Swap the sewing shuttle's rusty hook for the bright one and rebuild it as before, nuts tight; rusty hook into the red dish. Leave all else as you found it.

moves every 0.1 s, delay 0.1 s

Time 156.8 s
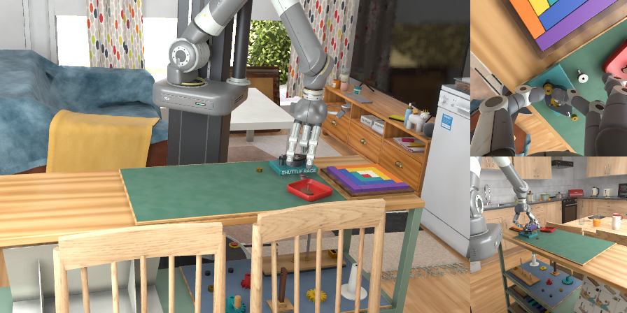C521 R565649665500600500459500409010t500482658i530605670m500515660r470605671e510516726

R498500500499553500500
R499501500499553500500
R498501500500553500500e534524511
R498500500500553500500
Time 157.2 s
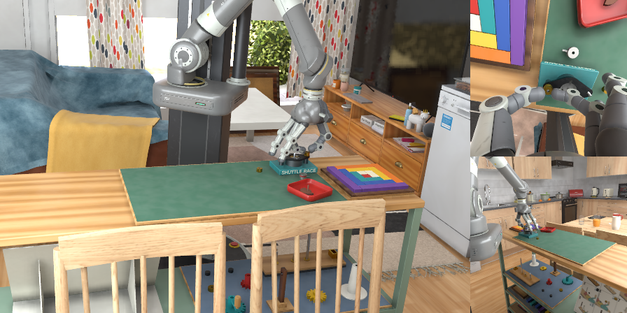C521 R565649665500600500409500459010t500482658i530605670m500515660r470605671e515518733

R498500500500553501500
R498501500500553500500
R498501500500550500500
R498500500500533500500
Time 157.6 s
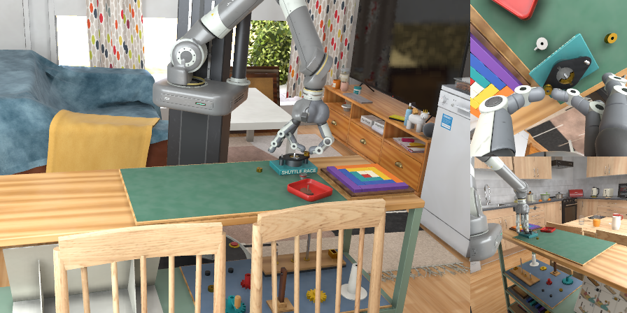C521 R565649666501600500412500547010t500481658i530605670m500515660r470605671e522522740

hold
hold
hold
Rt500502499m500498500
